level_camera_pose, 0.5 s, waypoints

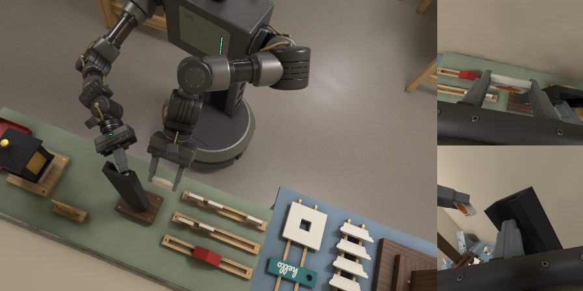R -205 869 311, 36 -3 -93, -88 31 -35, 0. L -83 795 254, -25 73 -64, -94 -1 35, 57. Base. Camera 1227, 7 91 41, 100 -7 0
R449717328536497407412531465000 L479699313475573436406499535057 B500500500

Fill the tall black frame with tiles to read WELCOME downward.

L452695323476572435406500535047
